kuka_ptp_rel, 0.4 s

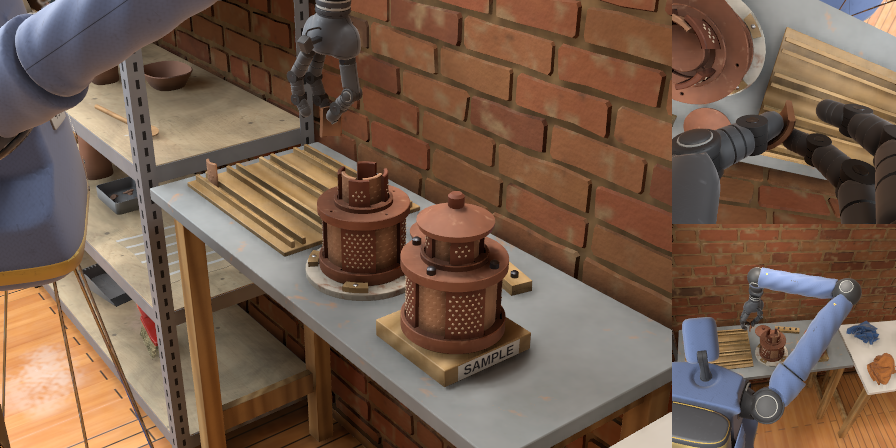R joints 126 27 -107 118 -70 32 53, 615 -25 259, -7 8 -99, -62 77 10, 13, tips 0 -12 175, 15 38 178, -15 9 176. Torso joints 606. Base. Camera 331 -1576 826, 16 88 -45, 98 -20 -3

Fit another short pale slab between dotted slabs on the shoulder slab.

PTP_REL {A1 3.21, A2 5.93, A3 -3.39, A4 -0.37, A5 0.27, A6 0.44, A7 23.64}
GRIP(9.9)
